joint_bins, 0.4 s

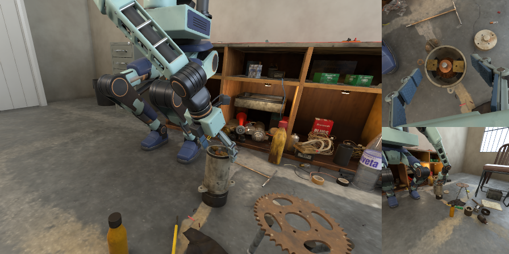R joints -7 107 47 86 118 -38 -92, 174 358 205, -52 16 -84, 29 96 0, 108. Torso joints 38. Camera 692 529 477, -83 -45 -34, -49 87 5

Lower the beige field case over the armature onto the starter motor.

145 96 139 160 134 115 137 218 128
